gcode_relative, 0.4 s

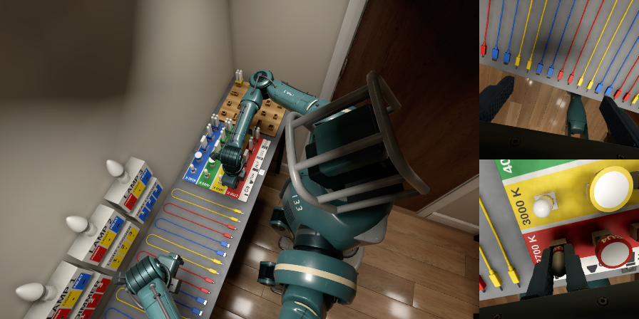R 343 -93 51, -1 0 -100, -11 -99 0, 14. L 394 314 234, 0 0 -100, 0 -100 0, 110. Base. Camera 169 322 1045, 16 -46 -87, -96 -27 -4

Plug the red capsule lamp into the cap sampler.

T1 G91 G1 X0.0 Y0.0 Z0.3 A0.0 B-0.1 C0.3 S44.4
